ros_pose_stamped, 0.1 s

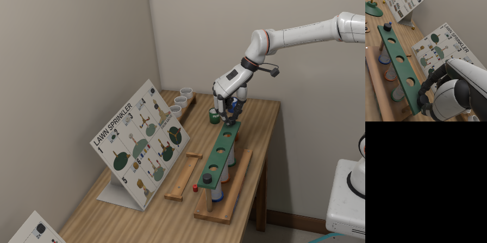R 559 -22 179, 0 -1 -100, 77 64 0, 4, tips 9 48 177, 34 82 178, 10 64 99, -14 59 89, -31 58 80. Base. Camera 147 1163 1046, 38 -73 -57, -91 -40 -9
pose: {position: {x: 0.5587, y: -0.0219, z: 0.1793}, orientation: {x: 0.425, y: 0.905, z: -0.002, w: 0.002}}
gripper: {position: 0.0035}
thumb: {thumb_x: 0.0085, thumb_y: 0.0482, thumb_z: 0.1770}
index: {index_x: 0.0341, index_y: 0.0824, index_z: 0.1783}
middle: {middle_x: 0.0097, middle_y: 0.0637, middle_z: 0.0990}
ring: {ring_x: -0.0142, ring_y: 0.0592, ring_z: 0.0886}
little: {little_x: -0.0308, little_y: 0.0581, little_z: 0.0795}
base: {forward: 0.0000, left: 0.0000, turn_left: 0.000}

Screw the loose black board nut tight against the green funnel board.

pose: {position: {x: 0.5586, y: -0.0218, z: 0.1797}, orientation: {x: 0.425, y: 0.905, z: -0.002, w: 0.002}}
gripper: {position: 0.0000}
thumb: {thumb_x: 0.0225, thumb_y: 0.0592, thumb_z: 0.1730}
index: {index_x: 0.0271, index_y: 0.0734, index_z: 0.1733}
middle: {middle_x: 0.0097, middle_y: 0.0636, middle_z: 0.0981}
ring: {ring_x: -0.0143, ring_y: 0.0592, ring_z: 0.0888}
little: {little_x: -0.0304, little_y: 0.0581, little_z: 0.0795}
base: {forward: 0.0001, left: 0.0001, turn_left: 0.000}
